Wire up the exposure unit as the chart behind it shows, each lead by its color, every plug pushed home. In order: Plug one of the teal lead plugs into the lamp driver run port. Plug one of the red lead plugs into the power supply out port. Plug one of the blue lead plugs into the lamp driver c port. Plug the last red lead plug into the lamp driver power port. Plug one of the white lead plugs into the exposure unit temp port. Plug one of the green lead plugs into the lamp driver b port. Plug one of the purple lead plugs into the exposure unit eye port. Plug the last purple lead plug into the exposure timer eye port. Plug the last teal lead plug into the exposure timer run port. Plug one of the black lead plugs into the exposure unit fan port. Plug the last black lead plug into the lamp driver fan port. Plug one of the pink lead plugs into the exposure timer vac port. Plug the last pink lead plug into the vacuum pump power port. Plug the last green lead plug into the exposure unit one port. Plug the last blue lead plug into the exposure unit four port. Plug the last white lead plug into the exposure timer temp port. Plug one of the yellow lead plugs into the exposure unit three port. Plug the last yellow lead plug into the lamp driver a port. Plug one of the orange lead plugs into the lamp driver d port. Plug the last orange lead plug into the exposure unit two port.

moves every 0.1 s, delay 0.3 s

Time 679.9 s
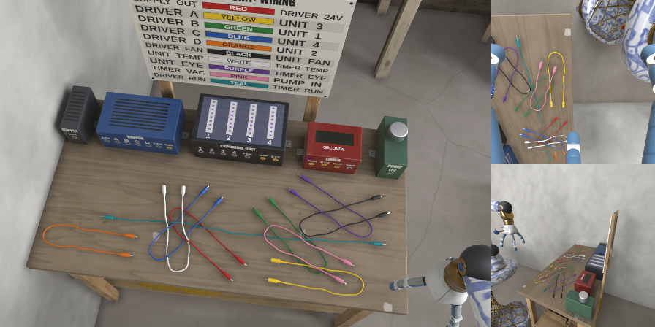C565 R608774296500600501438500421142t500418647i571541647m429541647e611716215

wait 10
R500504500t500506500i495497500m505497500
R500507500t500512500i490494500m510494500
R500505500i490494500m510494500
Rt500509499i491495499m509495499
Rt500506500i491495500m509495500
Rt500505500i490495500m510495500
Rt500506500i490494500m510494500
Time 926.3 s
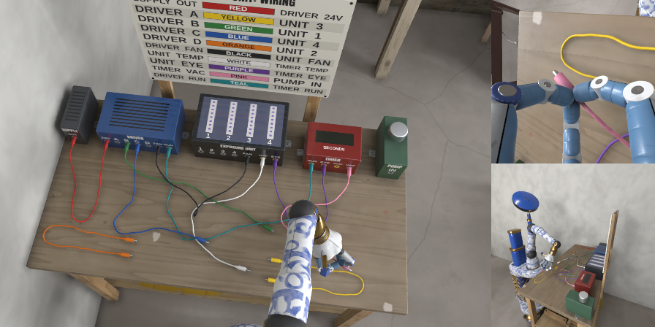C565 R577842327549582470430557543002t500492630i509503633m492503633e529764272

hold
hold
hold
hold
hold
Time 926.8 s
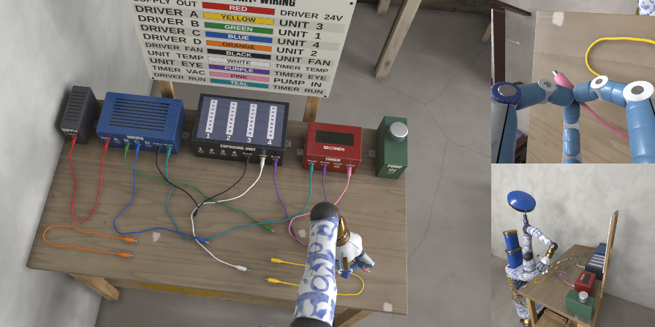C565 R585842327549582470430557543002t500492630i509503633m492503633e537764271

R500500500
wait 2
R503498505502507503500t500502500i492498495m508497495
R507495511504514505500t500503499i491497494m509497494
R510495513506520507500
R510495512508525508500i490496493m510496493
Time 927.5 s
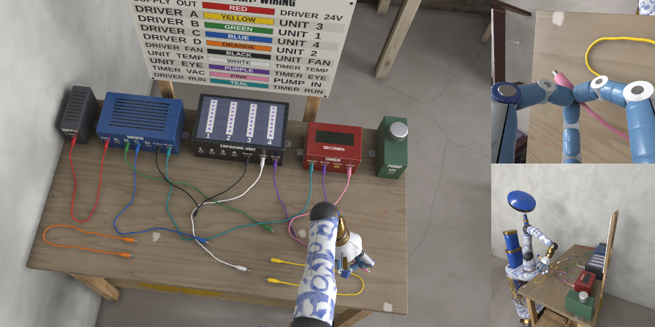C565 R585842327546583469431556547002t500492630i509503633m492503633e538764272

R510496513509529508500t500504498i489496492m511495492
R511496514510530507500i488495491m512495491
R511497514510530505500t500505497i487494490m513494490
R510497513510531504500
R510498514510531503500
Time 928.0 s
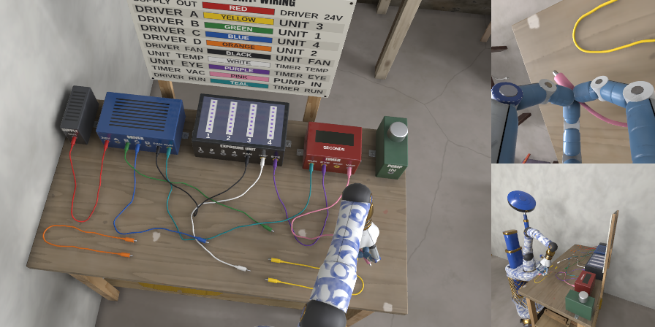C565 R590839335518593467456537582001t500493630i509504633m492503633e547769282

R510498514510531501500
R510499514509532500500
R510499514508532499500
R510500514507532498500
R509500514506532498500
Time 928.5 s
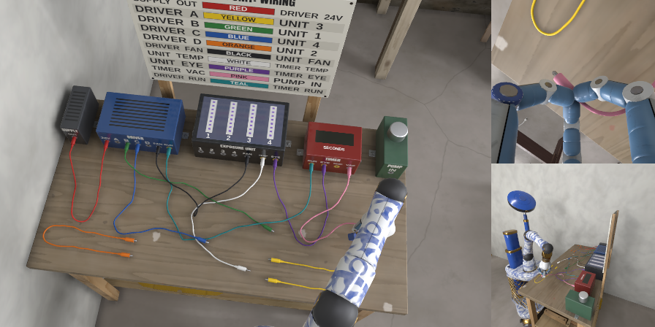C565 R595838344497598482518518597001t500493630i509503633m492503633e554774286

R509501515505532498500
R509501515503532497500
R509502515502533497500
R510502515502533498500
R510502515501532499500
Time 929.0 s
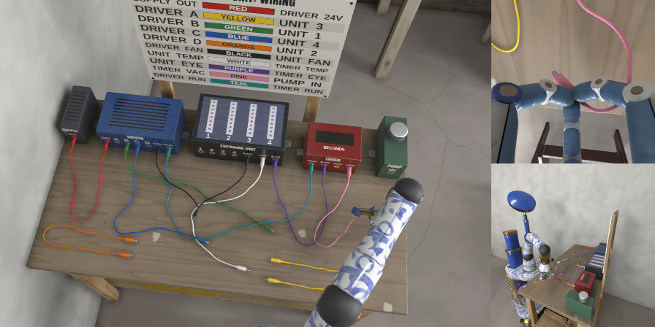C565 R600838351494600493567509573001t500493630i509503633m492503633e556777290

R510501515500533500500
R509502515500533501500
R509503515500532502500
R510504515500532504500
R510504514501533505500
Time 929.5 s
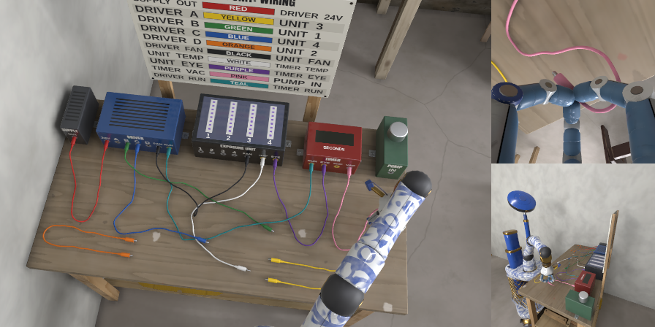C565 R605839360492600498598508519001t500493630i509503633m492503633e560785298

R510505513502533505500
R509505513503532506500
R509506513504531508500
R509507513505531508500
R509508512507531508500
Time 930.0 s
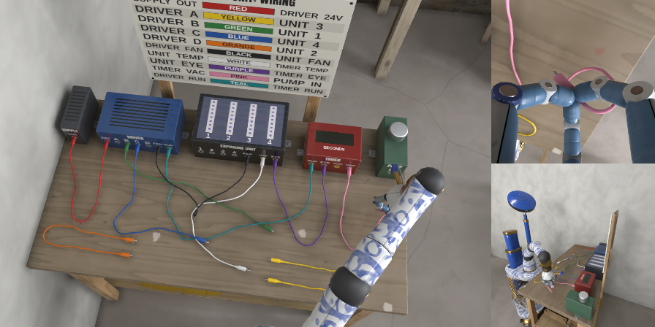C565 R610842368484598508589518459001t500493630i509503633m492503633e568795303

R507508511509531508500
R507508510511531507500
R506508510512530506500
R505507511514530505500
R504508511515529503500
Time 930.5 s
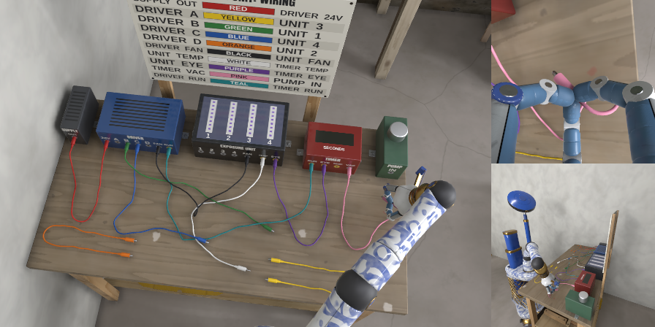C565 R615846375480592533547539421001t500493630i509503633m492503633e569791299

R503508511516528502500
R503508512515525501500
R503509517511518499500
R503509521506510499500
R501506515
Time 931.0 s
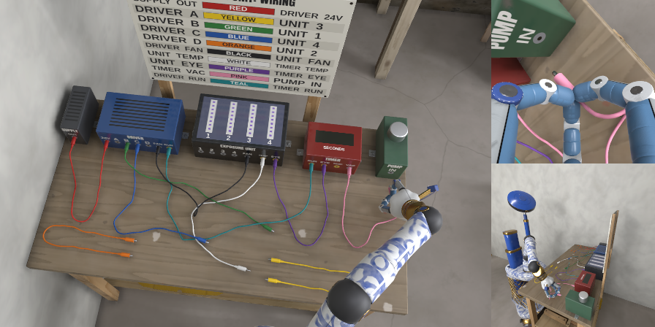C565 R618850383499578563500563422001t500493630i509503633m492503633e561780291

R499502505501501499500
hold
hold
R500500500
hold
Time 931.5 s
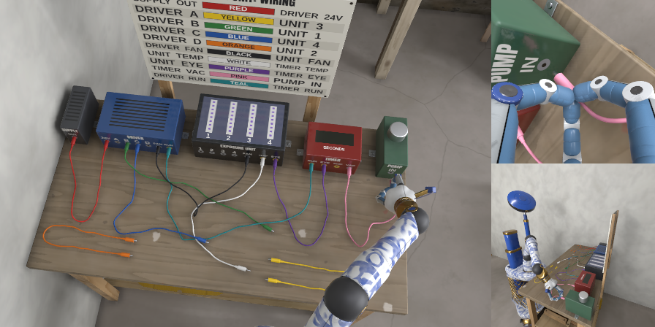C565 R619853389506574567493567426001t500493630i509503633m492503633e561781293

R500500501
R500498505500501500500
R500496509
R499499509
R498503506501501499500t500503499i490496493m510496493
R499503504
R500500504500500500500
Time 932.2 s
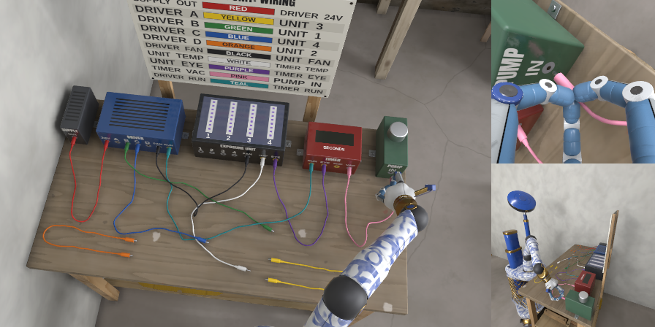C565 R619852392506574567493567426001t500493630i509503633m492503633e560783295

R501499504
R500499504m511495492
R500500504t500504498i489495491m512494491
R500500503t500504497i487494490m513494490
Rt500505497m514493490
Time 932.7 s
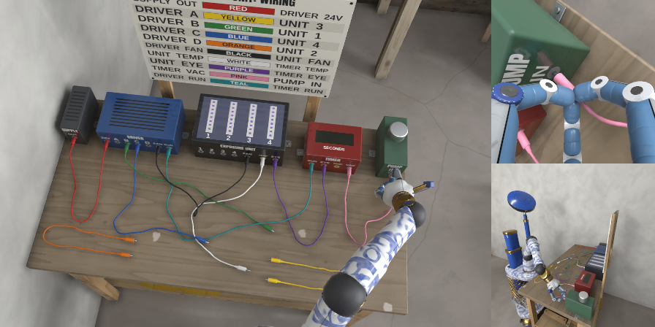C565 R619853394507574567493568427001t500493630i509504634m492503634e560783296

hold
hold
R500500505
R500500507
R500500509
R500500510
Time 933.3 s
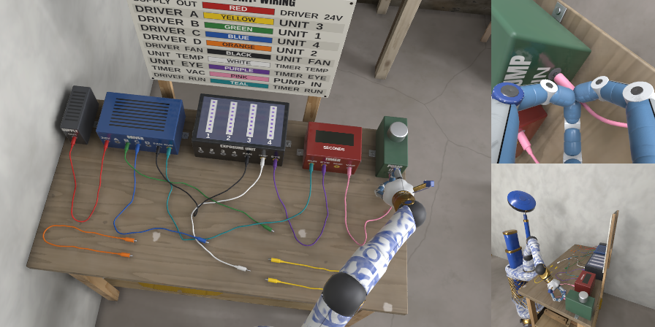C565 R619853394507574567493568427001t500494630i509504634m492504634e561784297

R500501511
R500501510
R500501510
hold
R499501506
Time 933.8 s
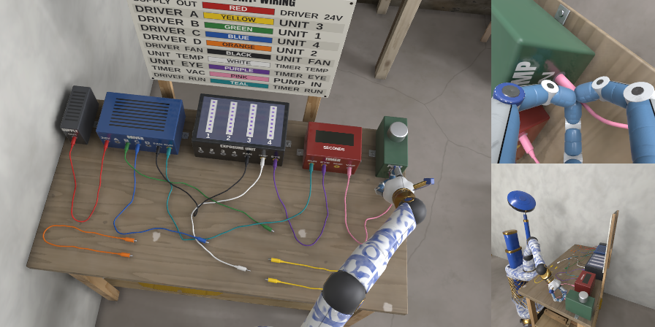C565 R619852396507574567493567426001t500495630i509505633m491505634e561785298

R499502502
R499502501t500500499i491494493m510494493
R499501500t500495501i498499497m502499497
R499501500t500491503i503502499m496503499
R499500499t500491503i504504500m495504500
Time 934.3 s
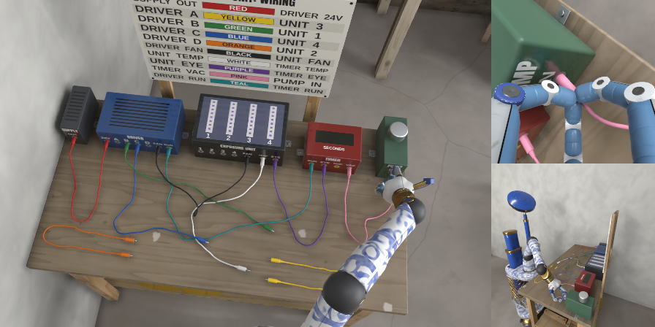C565 R619852396507574567492568427001t500494630i509505633m492504634e561784298

R499497496t500492503i504504500m494504500
R499494493m497502500
R499488489t500496500i504502500m497502500
R498484485t500498500i503501500
R498479481m498501500
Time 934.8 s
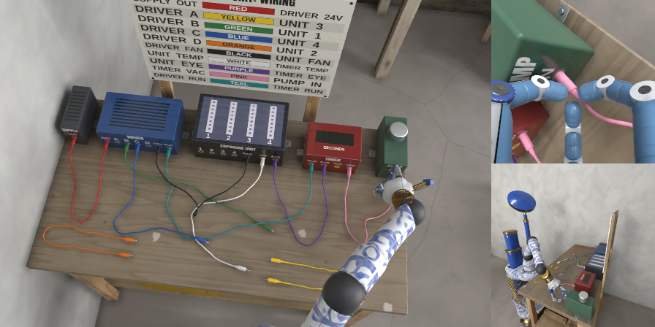C565 R619851394507574567493568427015t500484633i513508633m486508632e560783296

R498477479
R498485486
hold
hold
R501500500
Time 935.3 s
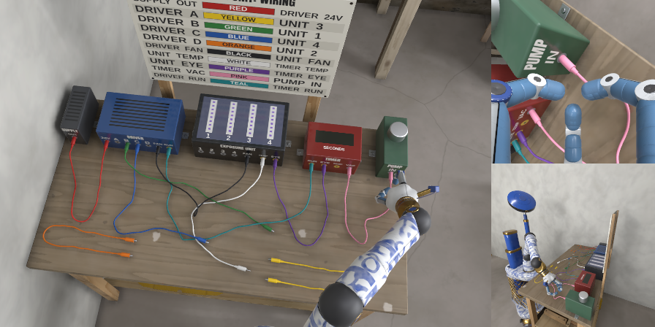C565 R617842385507573568493568427020t500482633i516509633m484509632e556776289

hold
R495500499497498500500t500498500i502501500m498501500
R485500498493494501500
R477500497488488500500t500498500
R472500495482483499500
